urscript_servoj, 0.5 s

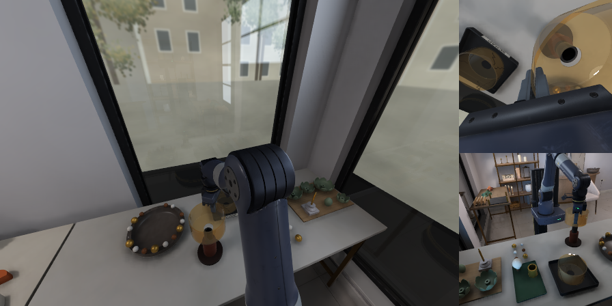R joints -5 28 87 -1 64 -51, 497 36 219, 1 -1 -100, -83 56 -1, 5. Torso joints 524. Base. Camera 27 124 775, 82 -28 -50, -33 -95 0
servoj([-0.0850, 0.4918, 1.5235, -0.0103, 1.1207, -0.8827])
rq_move(243)
set_torso([0.524])
set_base([0.000, 0.000, 0.0000])

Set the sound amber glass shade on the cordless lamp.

servoj([-0.0901, 0.4983, 1.5171, -0.0005, 1.1262, -0.8965])
rq_move(255)
set_base([0.000, 0.000, 0.0001])
